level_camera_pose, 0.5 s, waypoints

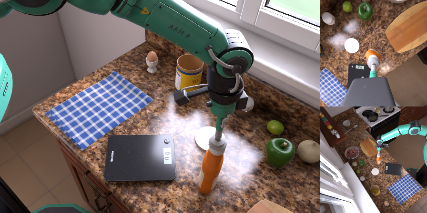R 154 558 388, 10 99 1, 23 -2 -97, 40. Camera 769, 2 74 67, 100 -2 0
R539640347510599501523498403040

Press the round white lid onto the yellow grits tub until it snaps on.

R537636350530595504544489411040
